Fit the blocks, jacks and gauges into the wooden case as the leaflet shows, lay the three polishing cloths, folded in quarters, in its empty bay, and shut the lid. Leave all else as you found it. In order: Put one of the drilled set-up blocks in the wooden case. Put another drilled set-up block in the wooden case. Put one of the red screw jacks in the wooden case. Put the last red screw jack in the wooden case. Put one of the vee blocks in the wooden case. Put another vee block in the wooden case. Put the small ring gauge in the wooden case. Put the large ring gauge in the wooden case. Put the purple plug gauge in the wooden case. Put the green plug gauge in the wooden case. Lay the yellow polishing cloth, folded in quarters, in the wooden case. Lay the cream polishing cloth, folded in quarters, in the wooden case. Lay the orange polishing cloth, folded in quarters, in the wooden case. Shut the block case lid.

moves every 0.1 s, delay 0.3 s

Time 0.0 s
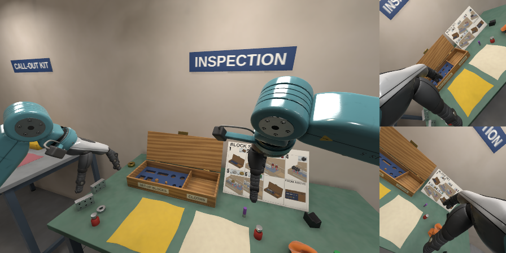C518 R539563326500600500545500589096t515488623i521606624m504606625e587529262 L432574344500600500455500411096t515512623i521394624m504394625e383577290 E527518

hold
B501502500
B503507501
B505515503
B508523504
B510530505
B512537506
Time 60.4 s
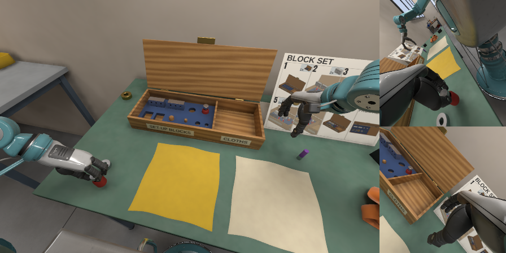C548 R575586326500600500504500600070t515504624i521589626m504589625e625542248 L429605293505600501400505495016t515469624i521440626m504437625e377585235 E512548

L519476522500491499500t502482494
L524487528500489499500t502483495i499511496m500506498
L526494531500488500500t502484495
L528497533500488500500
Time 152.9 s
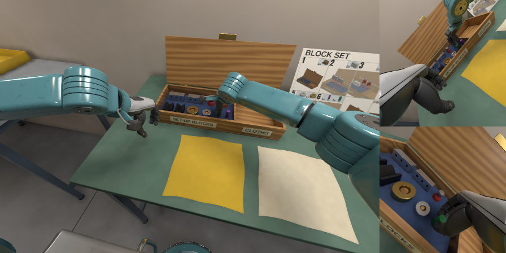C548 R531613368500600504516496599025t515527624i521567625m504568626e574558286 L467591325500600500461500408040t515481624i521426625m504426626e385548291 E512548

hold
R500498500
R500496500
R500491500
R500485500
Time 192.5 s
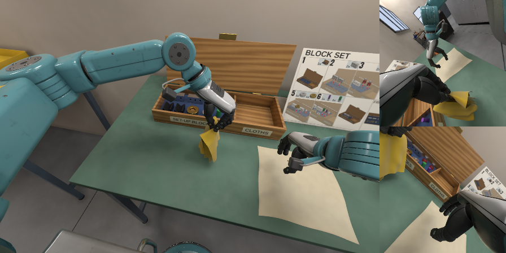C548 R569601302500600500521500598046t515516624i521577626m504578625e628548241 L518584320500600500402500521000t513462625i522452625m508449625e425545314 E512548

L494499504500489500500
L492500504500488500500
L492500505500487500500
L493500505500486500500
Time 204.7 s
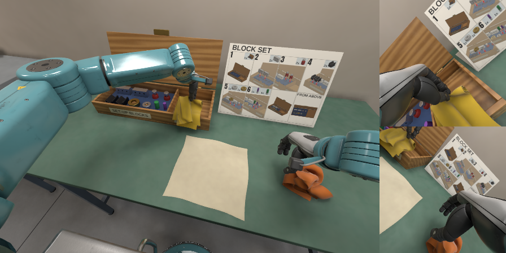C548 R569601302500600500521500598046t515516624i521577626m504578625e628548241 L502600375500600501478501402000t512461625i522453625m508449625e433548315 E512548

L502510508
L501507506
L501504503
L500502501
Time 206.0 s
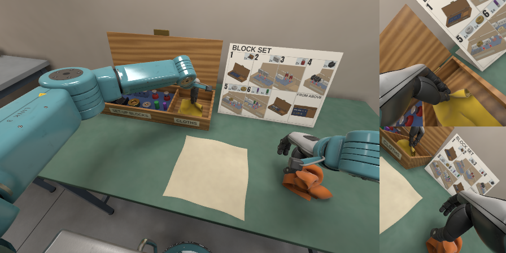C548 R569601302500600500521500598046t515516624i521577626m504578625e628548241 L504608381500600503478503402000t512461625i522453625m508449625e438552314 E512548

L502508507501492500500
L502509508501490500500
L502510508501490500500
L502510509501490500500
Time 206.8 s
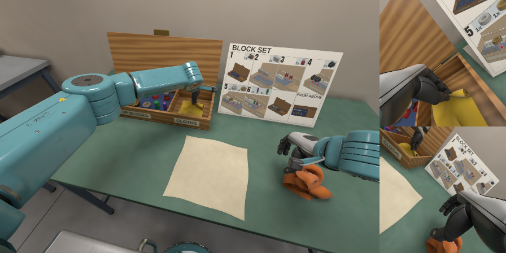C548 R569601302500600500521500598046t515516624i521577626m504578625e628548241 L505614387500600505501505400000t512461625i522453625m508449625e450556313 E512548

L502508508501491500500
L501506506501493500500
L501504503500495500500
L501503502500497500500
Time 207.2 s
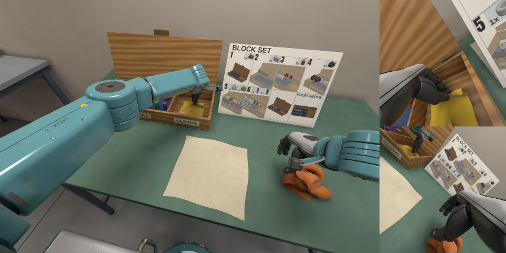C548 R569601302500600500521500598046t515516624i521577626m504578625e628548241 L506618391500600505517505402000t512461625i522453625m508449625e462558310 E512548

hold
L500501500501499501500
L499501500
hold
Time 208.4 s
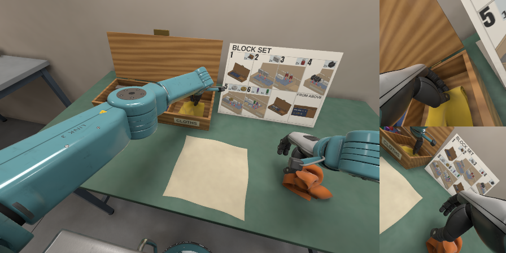C548 R569601302500600500521500598046t515516624i521577626m504578625e628548241 L506620392499600506524506403020t515470624i521436626m505435625e469559307 E512548

Lt500499500
hold
hold
hold
hold
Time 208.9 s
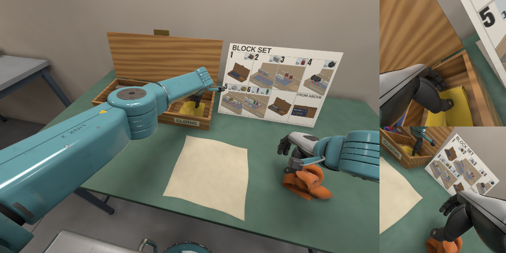C548 R569601302500600500521500598046t515516624i521577626m504578625e628548241 L506620392499600506524506403033t515477624i521429626m504429625e469559307 E512548

hold
L500499500
L500497501
L500494502
L501489501
L501484500
L499480500
L499478499499501500500
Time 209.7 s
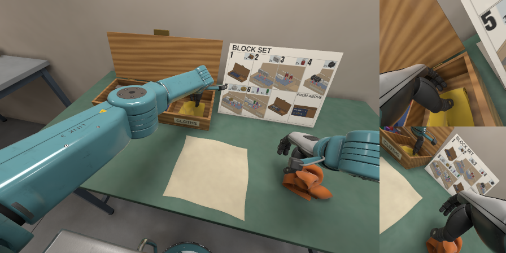C548 R569601302500600500521500598046t515516624i521577626m504578625e628548241 L506617392499600506524506403033t515477624i521429626m504429625e469557308 E512548

L498478494499503499500
L497481488499504499500e465487512
L494484484499506500500
L494486481499508500500
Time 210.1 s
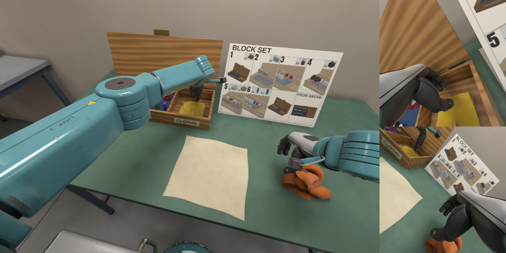C548 R569601302500600500521500598046t515516624i521577626m504578625e628548241 L506608391499600505522505403033t515477624i521429626m504429625e461553311 E512548

L494487479499509500500
L493488479499509500500
L493488479499508500500
L494488480499508500500
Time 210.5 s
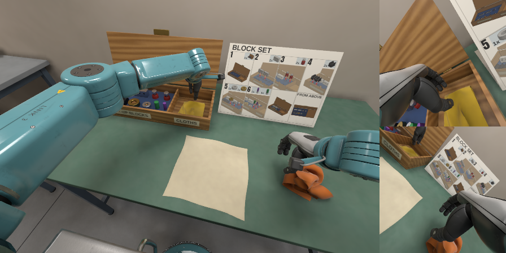C548 R569601302500600500521500598046t515516624i521577626m504578625e628548241 L504601384500600505511505401033t515477624i521429626m504429625e446549314 E512548

L495490483499507500500
L496492487499506500500
L498494491499504500500
L499497494499502500500
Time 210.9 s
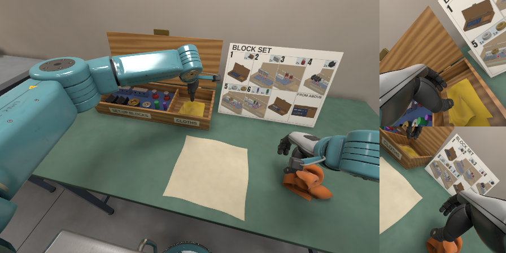C548 R569601302500600500521500598046t515516624i521577626m504578625e628548241 L501597375501600504500504400033t515477624i521429626m504429625e435546315 E512548

L499499497
hold
hold
R497500500t500502500i500497500m500497500 L500500496500501500500t500501500i500499500m500499500
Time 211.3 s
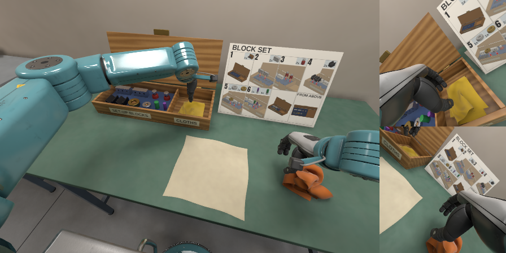C548 R569601302500600500521500598046t515516624i521577626m504578625e628548241 L500595372501600504496504400033t515477624i521429626m504429625e432546315 E512548

R494500499t500505500i500495500m500495500 L500500490499502500500
R489501499500501500500i500495500m500495500 L498500482499503500500e490497499
R485502498t500504500m500496500 L497501475499504501500e486496498
R481502497500502500500t500503500i500497500m500499500 L497501468499506501500
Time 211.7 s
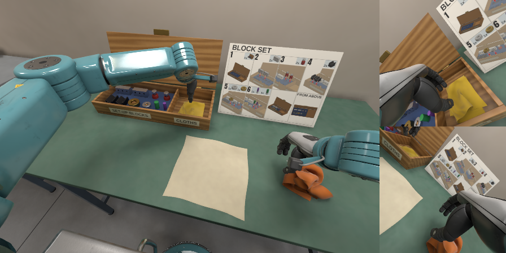C548 R568601302500600500521500598042t515518624i521575626m504575625e627548242 L500595370501600503495503400034t515477624i521429626m504429625e431546314 E512548

R478502497500502500500t501510498i500492498m500496499 L497501463499506500500
R476502498500502500500t499500500i500499500m500499500 L497501460499507500500
R476502498500502500500t500499500i500502500 L496501460498507501500
R476502497500502500500m500501500 L497501460498507501500e488498497
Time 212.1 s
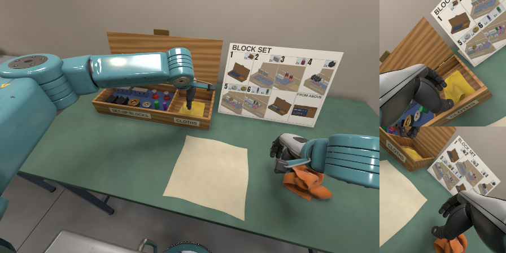C548 R560602301500600500523500597032t515524624i521569625m504571625e623549250 L499595358501600502487502401034t515478624i521428626m504428625e424545313 E512548

R477503497500502500500m500501500 L497502460498506500500e489498497
R477504498500502500500 L496505460499506500500e490501497
R478506498500502500500 L495508461499505501500e492504497
R481511498 L494513463499503501500e495507498
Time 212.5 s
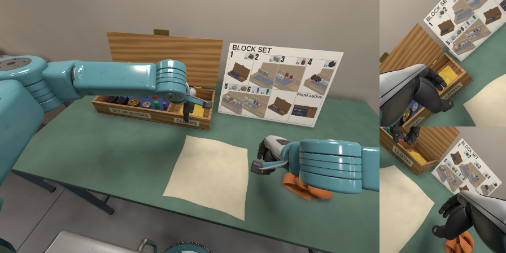C548 R550603299500600500526500597033t515523624i521571625m504571625e616552261 L498595340500600501477501403034t515478624i521428626m504428625e418545312 E512548

R486516498500501500500 L494518465499502500500e496510498
R493521499 L494523467
R498522500 L494525470
R500524500 L495530476
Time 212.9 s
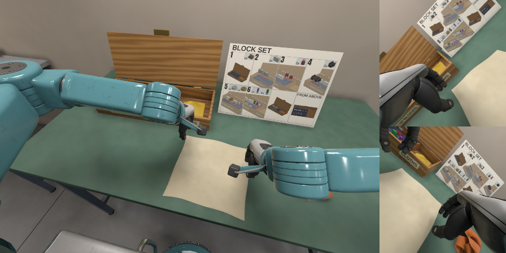C548 R542607299500600500528500596033t515523624i521571625m504571625e608556268 L495601324500600501472500404034t515478624i521428626m504428625e415548311 E512548

R500523500 L497534483
R500520500 L498532491
R500516499 L499526497e501512498
R500510500 L500518499
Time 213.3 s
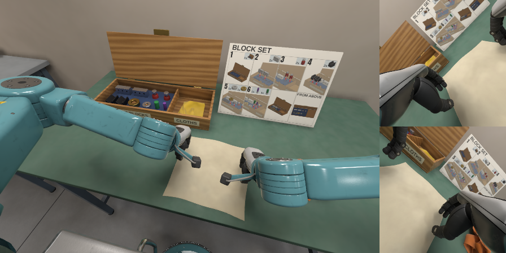C548 R541617299500600500529500596033t515523624i521571625m504571625e607561268 L493613314500600500472500404034t515478624i521428626m504428625e415557310 E512548

R500506500 L501510500
L500505500
R500501500
hold
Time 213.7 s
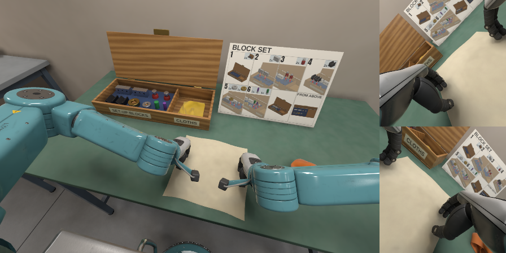C548 R541622299500600500528500596033t515523624i521571625m504571625e607564267 L493621313500600500472500404034t515478624i521428626m504428625e416561309 E512548

hold
R500501500
R500502500 L500501500
R500503500 L500502500
R500503500 L500503500
R500503500 L500503500
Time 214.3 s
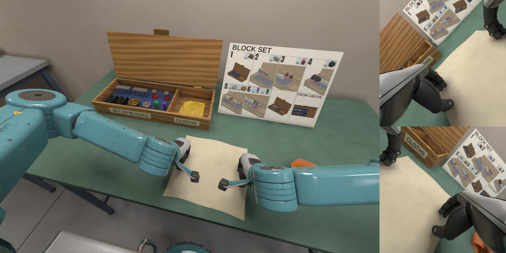C548 R541622299500600500528500596033t515523624i521571625m504571625e607564267 L493622313500600500472500404034t515478624i521428626m504428625e416561309 E512548

R500503500 L500503500
L500503500
Rt500500501m500501501
hold
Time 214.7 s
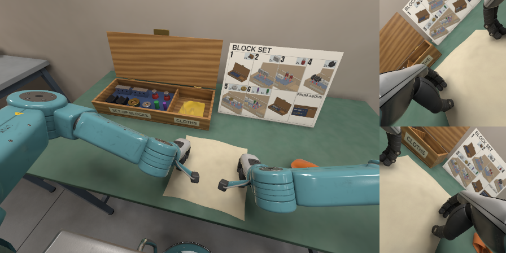C548 R541623299500600500528500596033t515523624i521571625m504571625e607565267 L493623313500600500472500404034t515478624i521429626m504428625e416562309 E512548

hold
Rt500499500 Lm499500500
Rt500506500i500496500m500495500 Lt500495500i500506500m500505500
hold
Ri500496500m500495500 Li500506500m500505500
R501503500t500506500i500496500m500495500 Lt500496500i500506500m500505500
Rt500505500i500496500m500495500 L499503500t500496500i500506500m500504500
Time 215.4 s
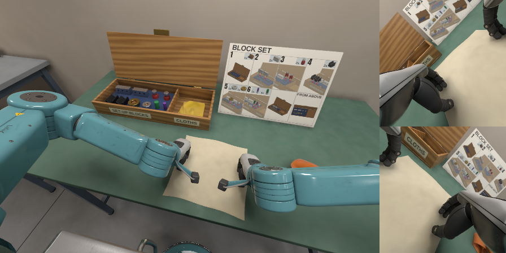C548 R541623299499600500528500596030t515524625i521569625m504569625e607565267 L493623313500600501472501404030t515476624i521431626m504431625e416562309 E512548

R501503500500500499500t500505500i500496500m500495500 Lt500496500i500506500m500505500
Rt500506499i500496500m500495500 Lt500496500i500506500m500505500
Rt500506499i500496500m500495500 Lt500496500i500506500m500504500
R501502500t500505500i500496500m500495500 L500504500t500496500i500506500m500505500
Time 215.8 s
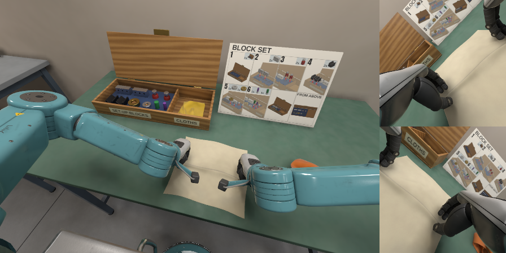C548 R541623299499600500528500596018t515530625i521564625m504562625e607565267 L493623313500600501472501404019t515471624i521438626m504437625e416562309 E512548

Ri500496500m500495500 Lt499496500i500506500m500504500
R500503500t500503500i500496500m500495500 L499503499t499496500i500506499m500504500
Rt500505500i500496500m500495500 Lt500495500i500507499m500505500
Rt500505500i500495500m500495500 Lt500495500
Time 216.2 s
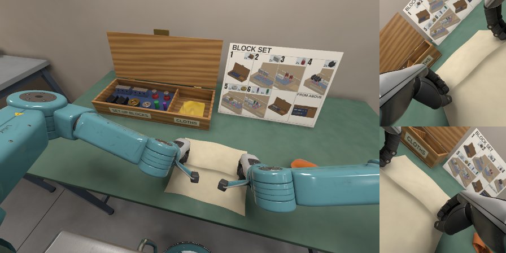C548 R541623299500600500528500596007t515536624i521559625m504556625e607565267 L493623314500600501472501404008t516467624i521445626m504443625e416562309 E512548

Rt500505500i500495500m500495500 Lt500494500i500505499m500505500
R501503500t500501500i500495500m500494500 L500504500t499499500m500505500
Rt500501499i500494499m500495499 Lm500505500
Ri500493499m500499499 L499503500t500489497i499507498m500503499
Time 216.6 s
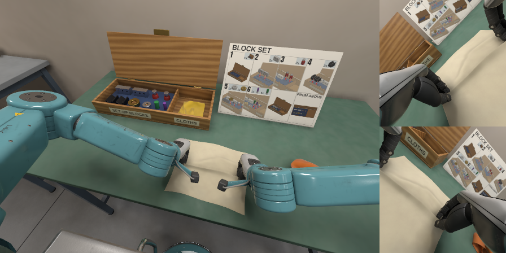C548 R541623299500600500528500596001t515538625i521555626m504552626e607565267 L493623313500600500472500404000t516464625i521449626m504448625e416562309 E512548

Rt501513497i500494498m501496498 Lt502474491i498515494m500506496
Rt502526491i499487494m501492496 Lt504462482i497522488m501509493
Rt504538482i497480489m501487493 L499503500t505461479i497526486m501510493
R501503500t504541479i496478488m501486492 Lt506461480
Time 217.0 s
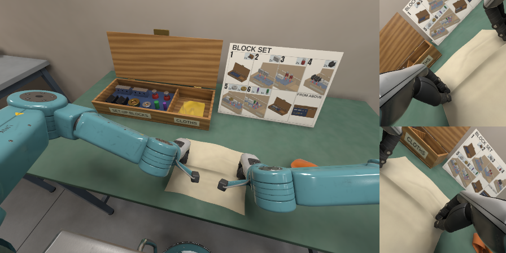C548 R541623299500600500528500596000t515536625i521550626m504549626e606565267 L493623313500600500472500404000t515464625i521450625m504451626e416562309 E512548

hold
L499504500
hold
R501503500 L499503500
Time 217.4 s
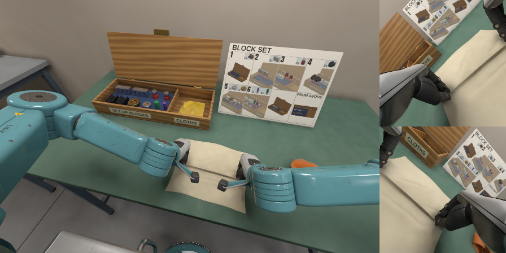C548 R541623299500600500528500596000t515541625i522548625m505547625e607565267 L493623313500600500472500404000t515461625i522450626m506452624e416562309 E512548

hold
hold
R502504500
hold
R502503500
hold
hold
L499504501
hold
L499503500
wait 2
R501501500 L499501500499500501500
R501498500499500500500 L499498500
R501493500 L500493501499500501500
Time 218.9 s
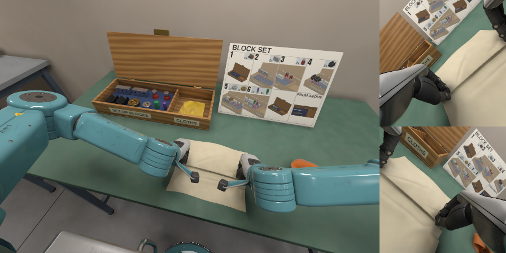C548 R541623299500600500528500596000t515541625i522548625m504547625e607565267 L493623313500600500472500404000t515461625i522450626m506452624e416562309 E512548

R501488500498500500500 L500487501498500501500
R501484500498500500500 L500482501497500501500
R501481500497500501500 L500480501497500501500
R501480501497501501500 L500479501497500501500
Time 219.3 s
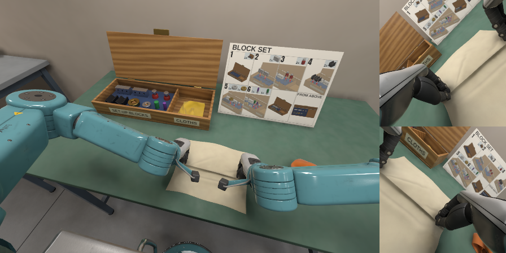C548 R541621298500600499528501596000t515541625i522548625m504547626e607563267 L493621313499600499472498404000t515461625i522450626m506452624e416560309 E512548

R501480501497501500500 L500479501497500501500e500484502
R501480500497500500500 L500479500497500501500e500482503
R501479500497499501500 L499479499497500501500
R501480499496499501500 L499479497496500502500
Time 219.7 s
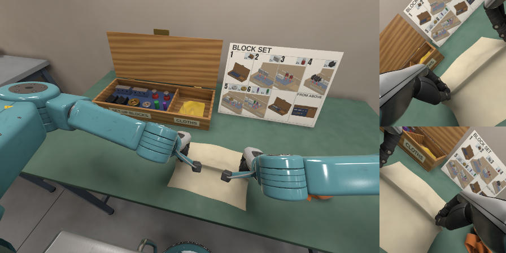C548 R541613299498600495529505596000t515542625i522548625m504547626e608558268 L493612313498600494472494404000t515461625i522450626m506451624e416554310 E512548

R500480498496499501500 L499479496495499502500
R500480497495499501500 L499480495495499502500
R500481496495499501500 L498480494495498502500
R499481495494498501500 L498482491494498501500
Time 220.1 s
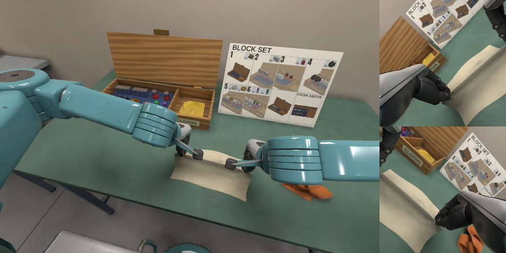C548 R541604298497599490528510596000t514542625i522548625m504547626e609553268 L493603312496599489472488405000t515461625i522450626m507451624e416548311 E512548

R499482493494498501500 L497484488494498501500
R498486489495498501500 L496488485495498502500
R497490486495498501500 L496493483496498502500
R497494486496498501500 L496496484497498501500
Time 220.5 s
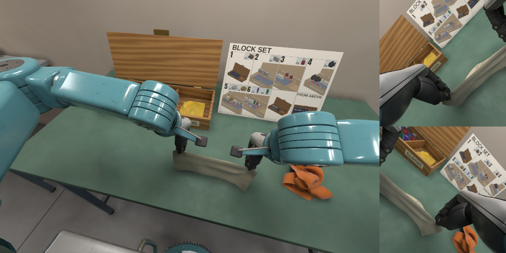C548 R541596296496598482525518595000t514542625i522548625m504547626e609548269 L492595308495598481475480405000t515461625i522450626m507451624e417544311 E512548

R498497488497498501500 L496498487498498501500
R499499491 L498499491498499500500
R499500495499499500500 L499500495
R499500497 L499500498
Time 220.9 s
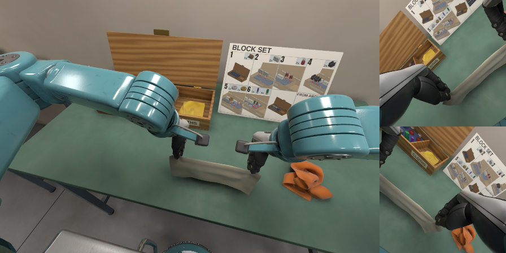C548 R540592290495597476522524594000t515542625i522548625m504547626e609546269 L490592302494597476478475406000t515461625i522450626m507451624e418543312 E512548

R500500499
hold
hold
hold
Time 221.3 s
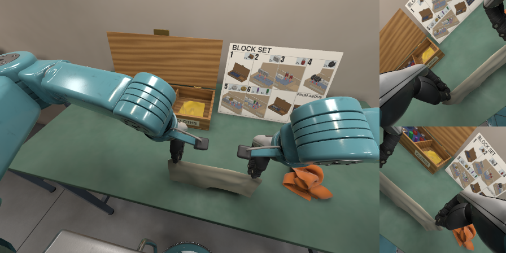C548 R539592288495597475521525594000t515542625i522548625m504547626e609546269 L490592299494597474479474406000t515461625i522450626m507451624e418543312 E512548

hold
hold
hold
R500502501 L500502501
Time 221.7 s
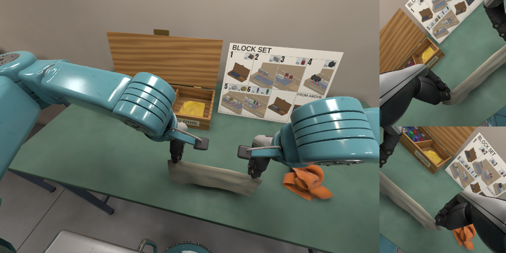C548 R539592288495597475521526594000t515542625i522548625m504547626e609546269 L490592299494596474479474406000t515461625i522450626m507451624e418543312 E512548

R501503503 L500503502
R501506505 L501505504
R501507506 L501507506
R501508508499499501500 L501509509
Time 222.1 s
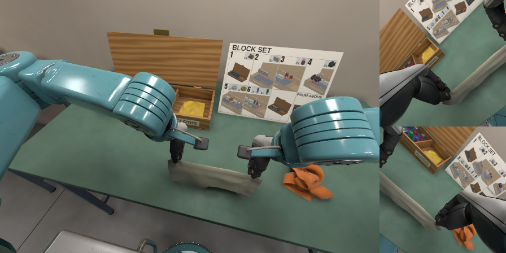C548 R539592289495597475521525594000t515542625i522548625m504547626e609546269 L490592300494596474479474406000t515461625i522450626m507451624e418544312 E512548

R502509511 L502509511
R503508512500500500500 L503508512
R504507513 L503506513e499499500
R503506513 L502505514501499500500
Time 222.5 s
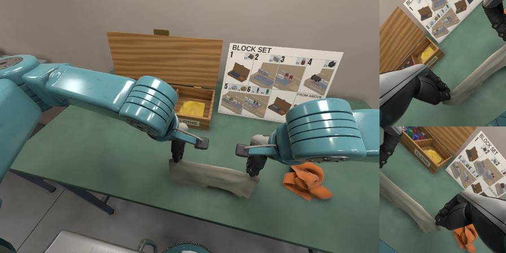C548 R539595292494596474521527594000t515542625i522548625m504547626e610548268 L491595303494596474479474406000t515461625i522450626m507451624e417546312 E512548

R503506513 L502505514
R503505513 L502505513500500500500
R503505514 L503505513
R503505514 L503505513
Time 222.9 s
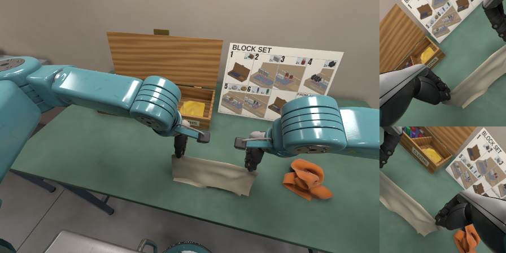C548 R541598297494596474521527594000t515542625i522548625m504547626e610550268 L492597308494597475479474406000t515461625i522450626m507451624e417546311 E512548

R504505513 L503505513
R503504511 L502504511
R502503508 L501503508
R501502505 L501502505
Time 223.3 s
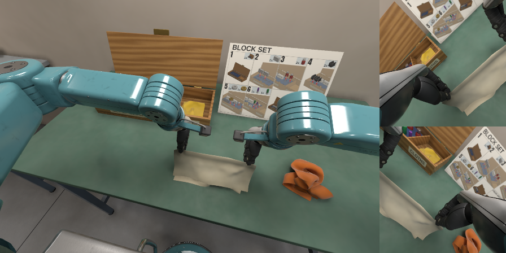C548 R542600303494596474521526594000t515542625i522548625m504547626e609550268 L493600314494597474479474406000t515461625i522450626m507451624e418547312 E512548

R501502503 L501502504
hold
R500500501
hold
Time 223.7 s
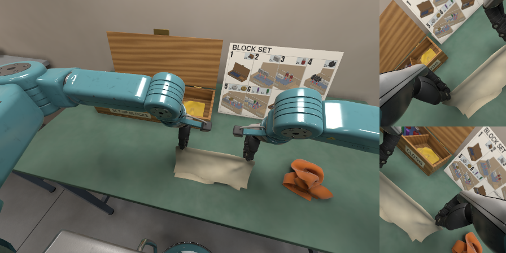C548 R543601306494596474521526594000t515542625i522548625m504547626e609551268 L494601317494597475479474406000t515461625i522450626m507451624e418547312 E512548

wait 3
R501501501 L500501501
R501503502 L500502503
R501505505 L501505505
R502507507 L501507507
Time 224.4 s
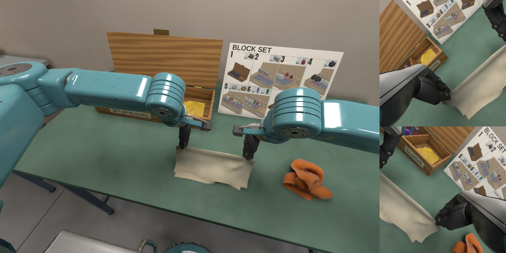C548 R543601306494597474521526594000t515542625i522548625m504547626e609551268 L494601317494597475479474406000t515461625i522450626m507451624e418548312 E512548

R502509509501500500500 L501509508501500500500
R502510510 L502510509
R503511510 L502511511
R503511510501500500500 L502511511
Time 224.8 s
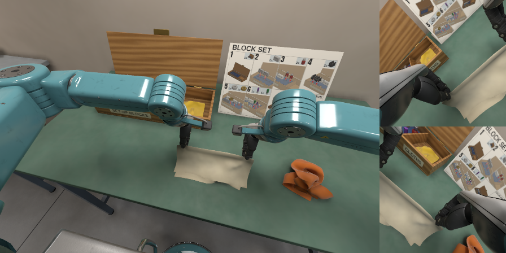C548 R543604309494597475521526594000t515542625i522548625m504547626e609552268 L494604320494597475479474406000t515461625i522450626m507451624e418549312 E512548

R502511511 L502511511501500500500
R502511510 L502511510
R503511510501500500500 L502512510501500499500
R503512510502500500500 L502512510
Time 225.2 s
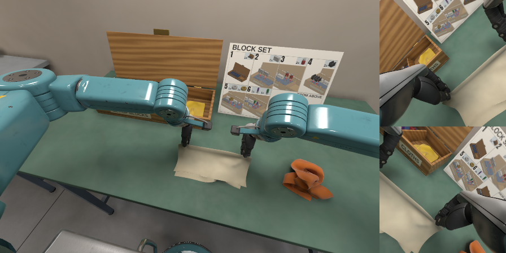C548 R544609314494597476521525595000t515542625i522548625m504547626e608554269 L496608324494597476479475405000t515461625i522450626m507451624e419551312 E512548

R502512509 L502512510502500500500
R502512509 L502512509
R502512509502500499500 L502512509502500499500e502502500
R502512509 L501512509
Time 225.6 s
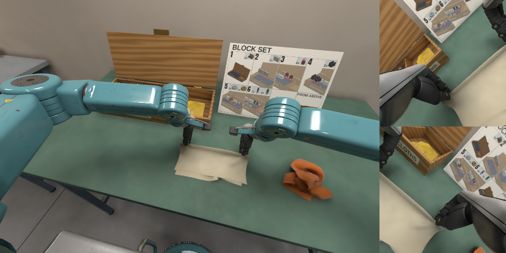C548 R545614318494597477521524595000t515542625i522548625m504547626e607557269 L496613329495597477479477405000t515461625i522450626m507451624e420554312 E512548

R502511509 L501511510
R503511510501500500500 L502511510501500500500
R503509509 L502509509
R502507507 L502507507
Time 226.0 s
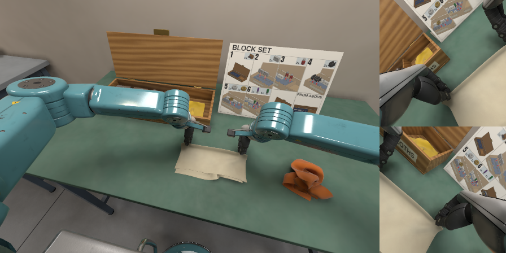C548 R546619322495598479521522595000t515542625i522548625m504547626e606559270 L497619333495598479479478405000t515461625i522450626m507451624e422556312 E512548

R501504505 L501504505
R501503503 L500502503
R500501502 L500501502
hold
